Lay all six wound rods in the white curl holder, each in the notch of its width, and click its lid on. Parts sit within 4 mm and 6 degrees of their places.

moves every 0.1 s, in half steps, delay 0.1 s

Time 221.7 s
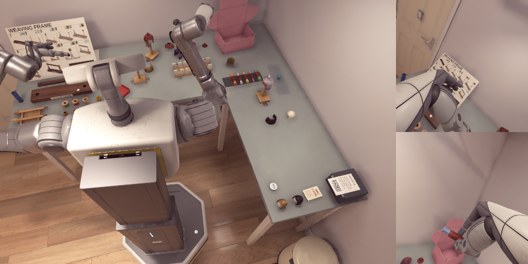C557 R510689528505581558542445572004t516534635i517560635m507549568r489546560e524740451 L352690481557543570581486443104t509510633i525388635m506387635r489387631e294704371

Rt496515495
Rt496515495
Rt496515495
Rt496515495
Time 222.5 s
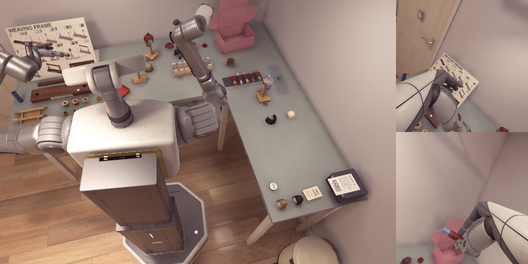C557 R511688527505581559542445572004t516534635i517560635m507549568r489546560e524740451 L353689479557543570581486443104t509510633i525388635m506387635r489387631e294704372

R500516504498506500500t496515495
R496534510498512502500t496515495
R492554516496520502500t496515495
R488568522494524500500t496515495
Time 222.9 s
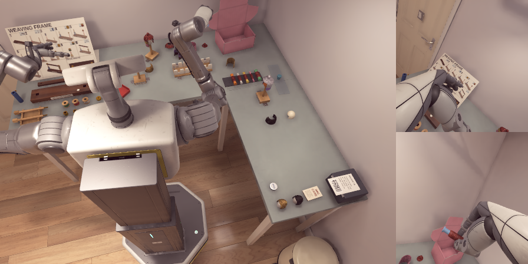C557 R510693528507582557546446571004t516534635i517560635m507549568r489546560e523741450 L353690480557543570581486443104t509510633i525388635m506387635r489387631e294704372

R486582526494528502500t496515495
R486592530492534502500t496515495e468522486
R486598532492534502500t496515496e466514492
R484598532492534502500t496515496e458510494
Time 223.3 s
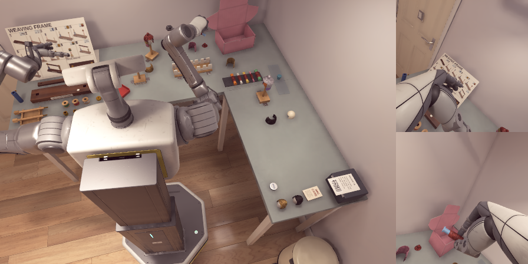C557 R507713535519585549563451560004t516534634i517560635m507549568r489546560e514748446 L353690480557543570581486443104t509510633i525388635m506387635r489387631e294704372

R484598532492534502500t496515496e454504500
R486598532492534502500t496515495e452496506
R486598532492534502500t496515495e448488510
R484596532492534502500t496515495e444480516
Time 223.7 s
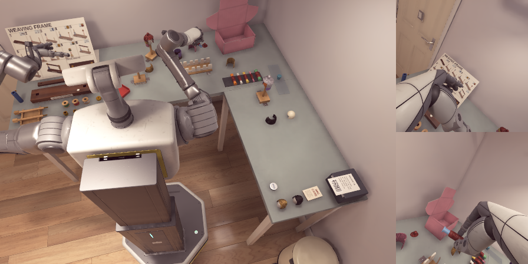C557 R504733541528588539576455547004t516534635i517560635m507549568r489546560e507748446 L353690480557543570581486443104t509510633i525388635m506387635r489387631e294704372

R486596528492534502500t496515495e444474522
R490594526492532504500t496515495
R494582518494522502500t496515496
R496572508498512502500t496515496
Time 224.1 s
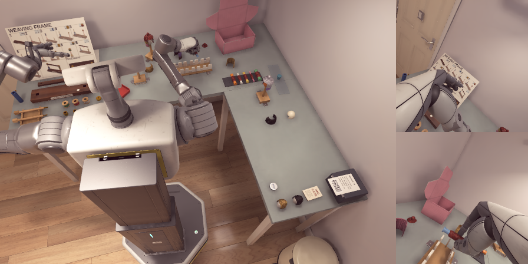C557 R501755548535590525587458528004t516534634i517560635m507549568r489546560e495743450 L352690480557543570581486443104t509510633i525388635m506387635r489387631e294704372

R500556502500504502500t496515496
R502538500t496515495
R502520500t496515495
R502506498t496515495
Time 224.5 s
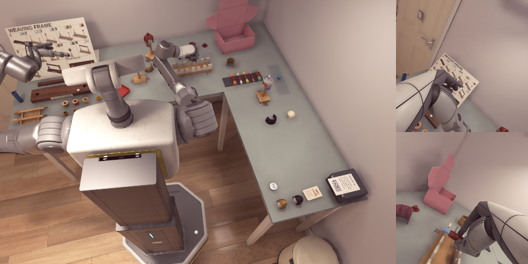C557 R500768549536591521588459523004t516534635i517560635m507549568r489546560e491742450 L353689479557543570581486443104t509510633i525388635m506387635r489387631e294704372

Rt496515495
Rt496515495
Rt496515496
Rt496515496
R504498498t496515496
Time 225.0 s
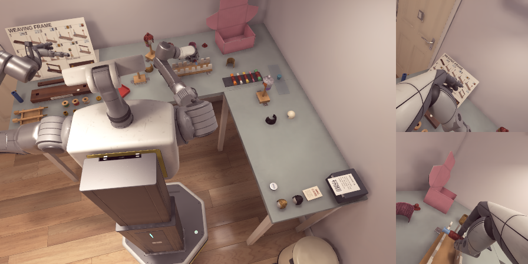C557 R500769549536591522588459524004t516534635i517560635m507549568r489546560e491742450 L353690480557543570581486443104t509510633i525388635m506387635r489387631e294704372

R504498496t496515495
R504498496t496515495
Rt496515495
Rt496515495
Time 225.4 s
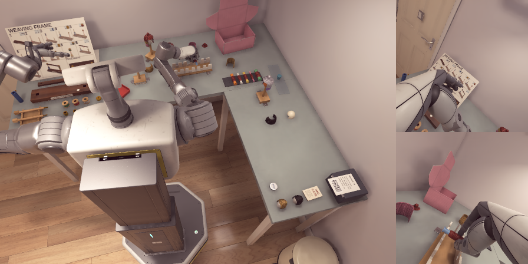C557 R501769549536591522588459524004t516534635i517560635m507549568r489546560e491742450 L353690480557543570581486443104t509510633i525388635m506387635r489387631e294704372

R502498498t496515495
R502504498t496515495
R502516496498500500500t496515496
R502528496496500500500t496515496
R502534496t496515496
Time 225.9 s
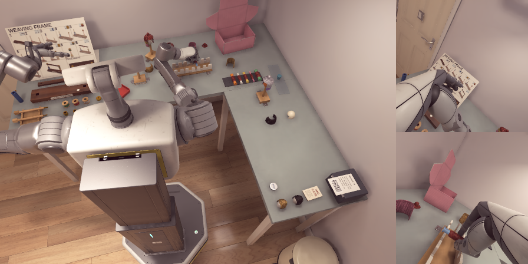C557 R501772549536591520588460524004t516534635i517560635m507549568r489546560e491742450 L353690480557543570581486443104t509510633i525388635m506387635r489387631e294704372

R502534496t496515495
R502526496t496515495
R504520496t496515495
R504512498t496515496
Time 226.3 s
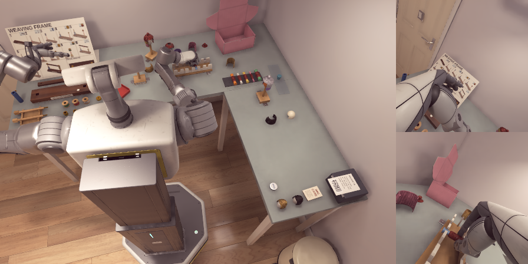C557 R500778549536591520588460524004t516534635i518559635m507549568r489546560e490743449 L352690479557543570581486443104t509510633i525388635m506387635r489387631e294704372

Rt496516496
R502500498t496516496
Rt496516495
Rt496516495
Rt496515495
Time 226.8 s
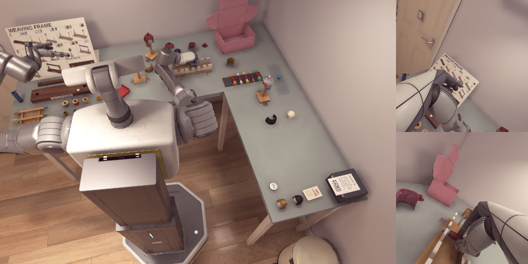C557 R500779549536591520588460524004t516534635i518559635m507549568r489546560e489743449 L353690479557543570581486443104t509510633i525388635m506387635r489387631e294704372

Rt497509498i501493498
Rt500501500i500499500
Rt500499500i500501500
hold
Rt500499500i500501500
R504500498i500501500
Rt499496500i499505500
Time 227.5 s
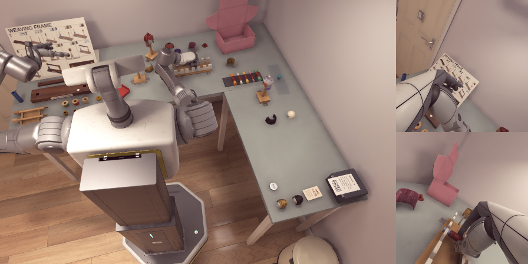C557 R501779549536591520588460524007t515531635i517561635m507549568r489546560e490743449 L353690480557543570581486443104t509510633i525388635m506387635r489387631e294704372

R502498498t499494499i499510500m500499505r500498505
Rt499496499m500499504r500497507
Rt500500499m500499508r500498508
Rt501503500m500500505r500499506
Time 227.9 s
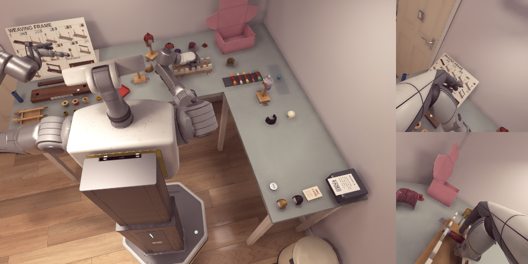C557 R501779549536591520588460524016t515526634i517570635m507548572r489544566e490743449 L353690480557543570581486443104t509510633i525388635m506387635r489387631e294704372

Rm500501504r500500504
R502490498t500499500i500503500m500500502
R502476498t499494500i500507500m500500502
R504460496500498498500t499491500i500510500m499500502r500500501
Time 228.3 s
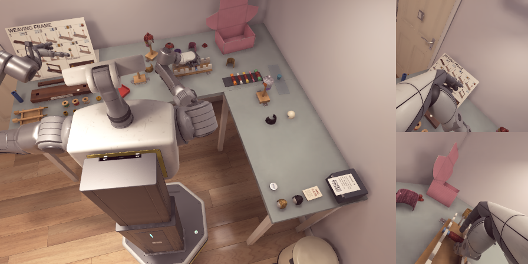C557 R501778549536591520588460524016t515528634i517573636m507548577r489543571e490743449 L353690480557543570581486443104t509510633i525388635m506387635r489387631e294704372

R506446496496496496500t498489500i499511500m499500502
R514442494492490494500t498489500i499511500m500500502
R526448488488482490500t498489500i500511500
R536460482484476488500t498489500i500511500
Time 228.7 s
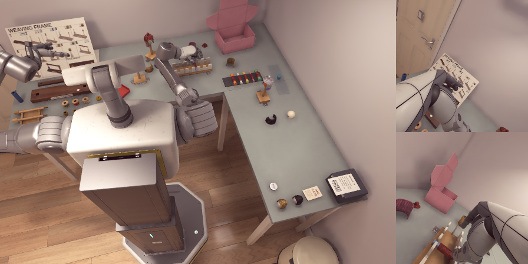C557 R503766547539590518584457534038t513514634i516588636m507547580r489543571e495745448 L352690480557543570581486443104t509510633i525388635m506387635r489387631e294704372

R544474478480472486500t498489499i500511500
R550486476480472486500t498489499i500511500e562524480
R550494476482474486500t498490500i500509500
R548498476482474486500t499494500
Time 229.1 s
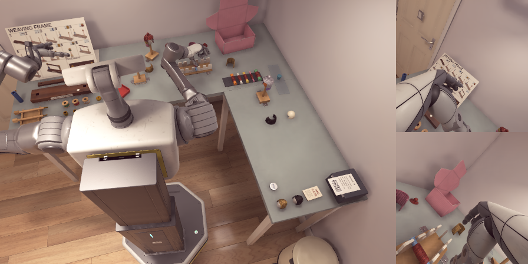C557 R513762542545588514570456557059t510500634i516603636m507547580r489543571e508750443 L353689480557543570581486443104t509510633i525388635m506387635r489387631e294704372

R548500476480472486500
R548500478480472486500
R548500478482474486500
R548500476482474486500
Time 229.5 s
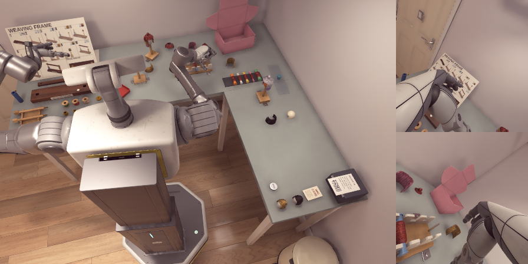C557 R522762538551585511553459574062t510498634i516605636m507547580r489543571e518754438 L353690480557543570581486443104t509510633i525388635m506387635r489387631e294704372

R546500476482474486500
R546500478482472488500
R546500478480472488500
R548500476480474486500e566494474
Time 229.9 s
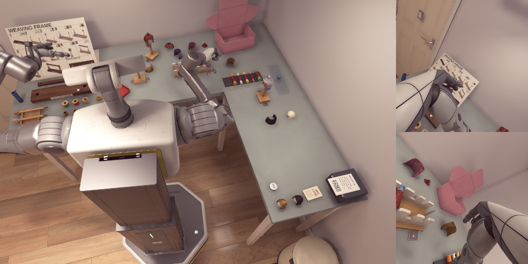C557 R534762533558581510529467590062t510498634i516605636m507547580r489543571e534756430 L353690480557543570581486443104t509510633i525388635m506387635r489387631e294704372

R548500476482474486500
R550504476482474486500
R550506474480472488500
R548512474480472488500
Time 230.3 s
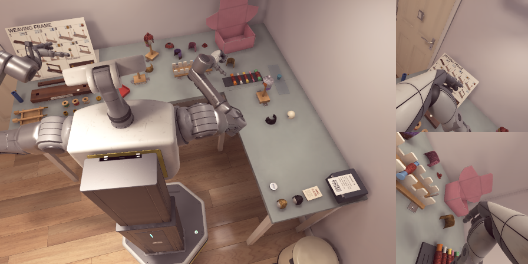C557 R544763528565575512507479598062t510498634i516605636m507547580r489543571e549754423 L353690480557543570581486443104t509510633i525388635m506387635r489387631e294704372

R546520476482474488500
R540528480484476488500
R530534484486478490500
R520536488490484492500
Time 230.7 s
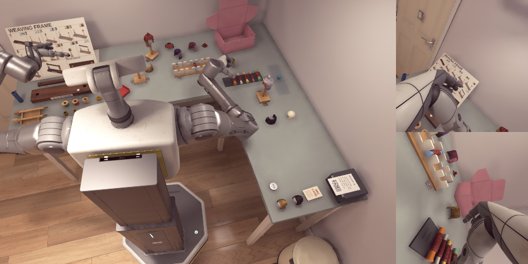C557 R553769524569571515486493599062t510498634i516605636m507547580r489543571e559751415 L353689480557543570581486443104t509510633i525388635m506387635r489387631e294704372

R512536492494492496500
R506528496
R502514498
hold
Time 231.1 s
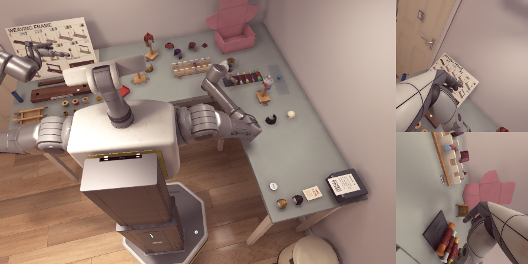C557 R555775523570570515483496598062t510498634i516605636m507547580r489543571e560752412 L353690480557543570581486443104t509510633i525388635m506387635r489387631e294704372

hold
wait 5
R504510500
R506524500
R508530500
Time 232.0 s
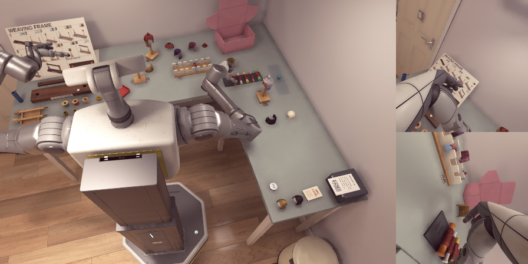C557 R555776523570570515483495598062t510498634i516605636m507547580r489543571e560752412 L353690480557543570581486443104t509510633i525388635m506387635r489387631e294704372

R506532500t500501500i500499500e498502498
R504526500t501504500i501496500
R502518500t501508500i500493500
R502512498t502510500i500491500
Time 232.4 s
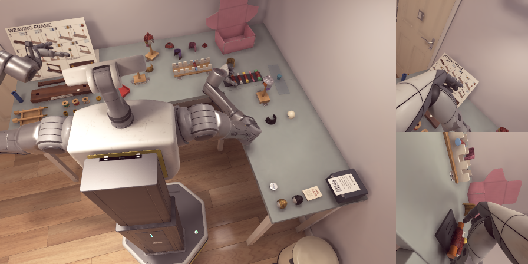C557 R556782523570570515483496598060t510499634i516603636m507547580r489543571e560753411 L353689480557543570581486443104t509510633i525388635m506387635r489387631e294704372

R500506498t500504500i500497500
Rt501516500i501484500m500500498r500500498
Rt502532497i503468497m500500496r500500497
Rt503542493i504458493r500500497
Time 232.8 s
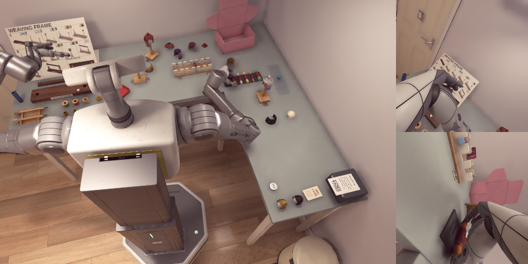C557 R556784523570570515483495598050t511506634i516596636m507547579r489543571e559753411 L353689480557543570581486443104t509510633i525388635m506387635r489387631e294704372

Rt502541492i503459493m500500497r500500497
R502496498t503542492i503458492m500500497r500500497
R502486498t503540493i503460493m500500497r500500497
R500470500t502537494i502462494m500500497r500500497
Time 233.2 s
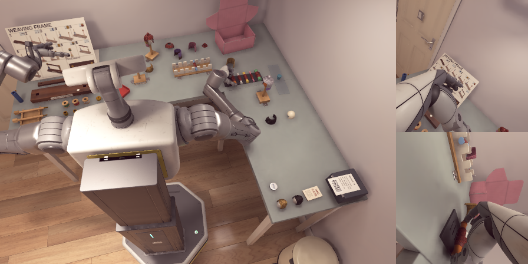C557 R556784523570570515483496598047t512508634i517595636m507548574r489543566e560753411 L353690480557543570581486443104t509510633i525388635m506387635r489387631e294704372

R494452502t502534495i501465495m500500497r500501497
R486440506500500498500t502532496i501468496m500500497r500501497
R466434518t502530496i503469497m500500497r500501497
R444438530500500496500t502529496i503470497m500501497r500501498
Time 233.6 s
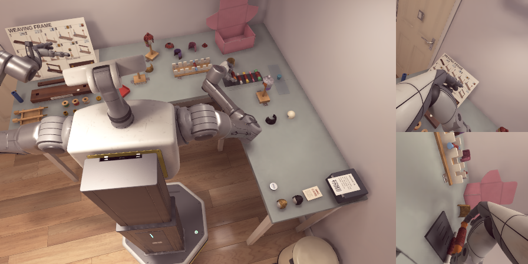C557 R554773525570569516483496598048t512508634i516595636m507548570r489544563e559751416 L353689480557543570581486443104t509510633i525388635m506387635r489387631e294704372

R424458542500500496500t502529496i502471497
R412478550502500496500t501529497r500502499
R406492552502498496500t502529497e430492568
R406498550502498496500t502528497e428488566
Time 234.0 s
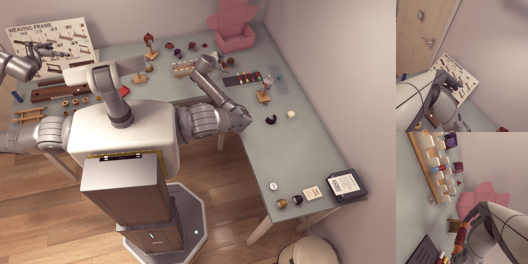C557 R536766535572567516482495598048t512508634i517595636m507549568r489546561e546750431 L353690480557543570581486443104t509510633i525388635m506387635r489387631e294704372

R408498550502500496500t502529497
R410500548502498496500t502529497
R420506544t502530497
R436510536t502530496i501470496
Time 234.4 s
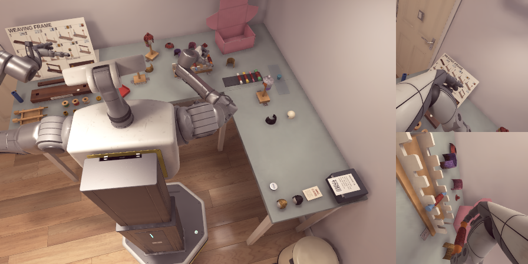C557 R518766545574565517482495598048t512507634i517595636m507549568r489547560e533748441 L353690480557543570581486443104t509510633i525388635m506387635r489387631e294704372

R456518524t502530496
R474522514t502532496i502469496
R490514504t502531496i502470497
Rt502529496i502472497
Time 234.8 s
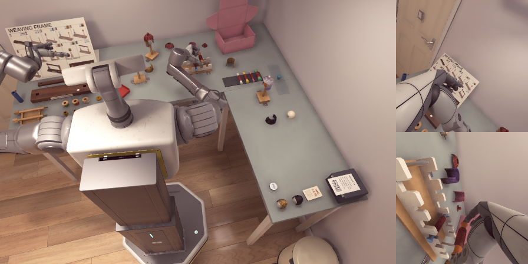C557 R507770552574565517482495598048t511507634i516595635m507549568r489547560e522746446 L352690480557543570581486443104t509510633i525388635m506387635r489387631e294704372

R504498498500500500500t502528497i502473497
Rt502528497i502473498
Rt502526498i502474498
R502502498t501525498i501476498
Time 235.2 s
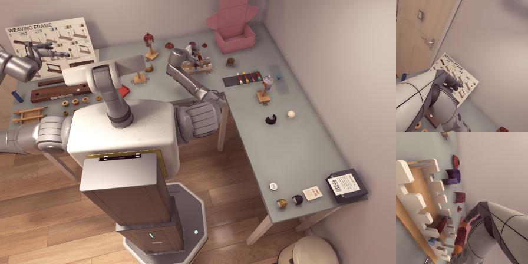C557 R507770552574565517481495598049t511507634i517595636m507549568r489547560e522746446 L353690480557543570581486443104t509510633i525388635m506387635r489387631e294704372

R502512498t501525498
R502524498500498500500t502526498i501475498
R502534498t502527497i502474498
R504536498t502528497
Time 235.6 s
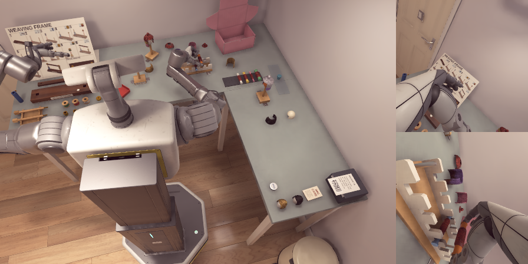C557 R507774552574564518481496598049t511507634i516595636m507549568r489547560e521747445 L353690480557543570581486443104t509510633i525388635m506387635r489387631e294704372

R504530498t502528497i502473497
R502522498500500500500t501521499i500480499
R500514498t500507500i500493500
R500506498t500499500i500501500
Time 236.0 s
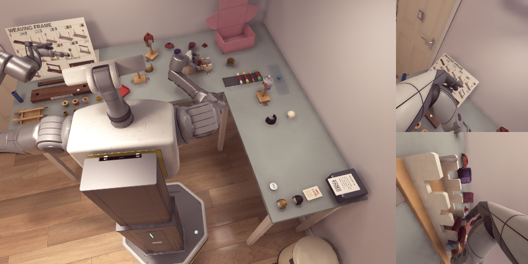C557 R507780552575564517481496598049t511507634i517595636m507549568r489547560e521748444 L353690480557543570581486443104t509510633i525388635m506387635r489387631e294704372

hold
Ri500501500
Rt500499500
Rt499497500i500502500
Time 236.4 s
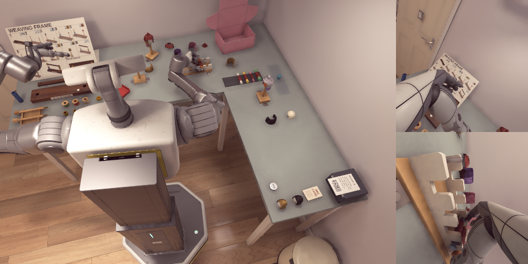C557 R507781552575564517481496598052t511505634i517597635m507549568r489547560e520748444 L353690480557543570581486443104t509510633i525388635m506387635r489387631e294704372

Rt499494500i500505500m500499503r500499503
Rt500499500i500502500m500499506r500498505
R504486498t500498500i500503500m500500506r500499506
R504470498t500497500i500504500m500500507r500499506
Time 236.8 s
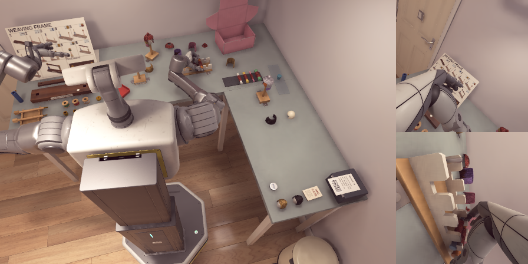C557 R507781552575564517481496598057t511501634i517601635m507547572r489545564e521748444 L353690480557543570581486443104t509510633i525388635m506387635r489387631e294704372

R512454494m500500506r500499505e518488508
R522444490m500499505r500498504
R544446480500500502500
R566454468
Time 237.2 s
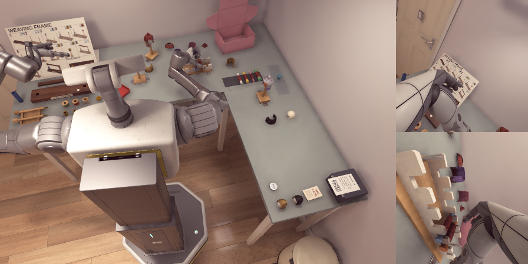C557 R510771550574565518480495598062t510498634i516605635m507547579r489543570e527747444 L353690480557543570581486443104t509510633i525388635m506387635r489387631e294704372

R584470460498502502500r500500501
R592484458498502502500
R594494456500502504500
R594498456
